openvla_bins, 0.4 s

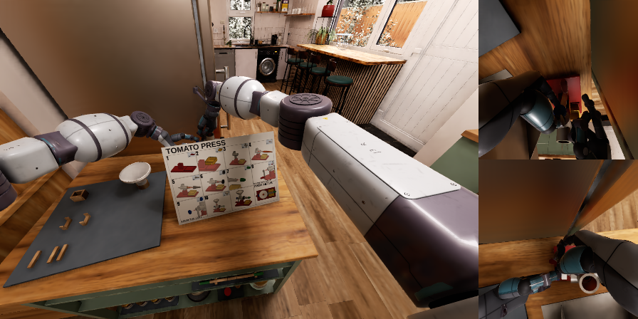R -205 -102 812, -51 86 -2, 20 14 97, 0, tips 44 96 117, 41 136 150, 8 50 80. L -219 -80 806, 93 -15 35, 0 -92 -38, 11, tips 22 -36 153, 23 -81 154, 9 -54 86. Base. Head -10 41. Camera 594, 0 -76 -65

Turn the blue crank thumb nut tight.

128 128 128 128 128 128 0 128 128 128 128 128 128 128 128 128 127 129 129 152 139 132 0 128 128 128 128 128 128 128 128 124 128 128 128 128 128
